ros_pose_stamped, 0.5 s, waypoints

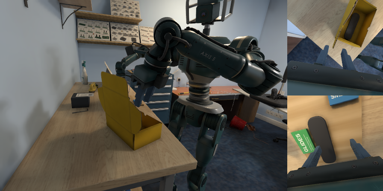R 320 -453 957, 0 0 -100, 36 93 0, 82. L 573 132 1122, -2 -38 -92, -98 -18 9, 36. Base. Camera 839 460 1267, -61 -74 -29, -78 62 5
right_pose: {position: {x: 0.3200, y: -0.4532, z: 0.9570}, orientation: {x: 0.183, y: 0.983, z: -0.001, w: 0.001}}
right_gripper: {position: 0.0815}
left_pose: {position: {x: 0.5725, y: 0.1324, z: 1.1217}, orientation: {x: 0.759, y: -0.621, z: 0.117, w: 0.156}}
left_gripper: {position: 0.0358}
base: {forward: 0.0000, left: 0.0000, turn_left: 0.000}

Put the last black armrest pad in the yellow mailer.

right_pose: {position: {x: 0.3153, y: -0.4947, z: 0.9284}, orientation: {x: 0.183, y: 0.983, z: -0.002, w: 0.001}}
left_pose: {position: {x: 0.5728, y: 0.1323, z: 1.1215}, orientation: {x: 0.759, y: -0.621, z: 0.117, w: 0.156}}
base: {forward: -0.0001, left: 0.0000, turn_left: 0.000}
